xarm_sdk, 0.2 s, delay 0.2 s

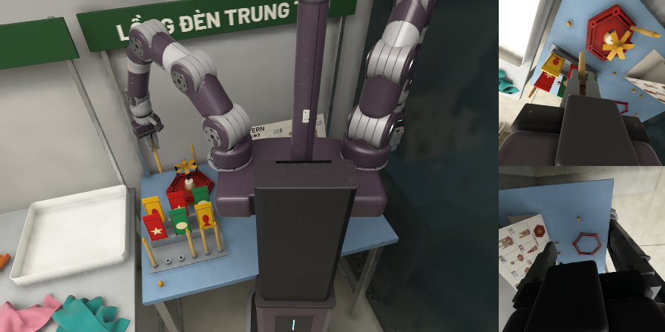R 260 -310 384, 0 0 -100, -93 -38 0, 94. L 305 514 321, -1 -1 -100, 62 -78 0, 13. Base. Camera -665 77 1140, 72 6 -69, 4 -100 -5
right.set_servo_cartesian([260.1, -309.8, 383.7, -179.9, 0.0, -67.7])
right.set_gripper_position(850)
left.set_servo_cartesian([304.5, 514.0, 321.0, -179.8, 0.9, 38.6])
left.set_gripper_position(116)
base.move(0.0, 0.0, 0.0)

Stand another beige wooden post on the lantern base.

right.set_servo_cartesian([260.2, -309.8, 383.6, -179.9, 0.0, -67.7])
left.set_servo_cartesian([401.8, 511.3, 291.1, -180.1, 0.5, 23.8])
left.set_gripper_position(0)
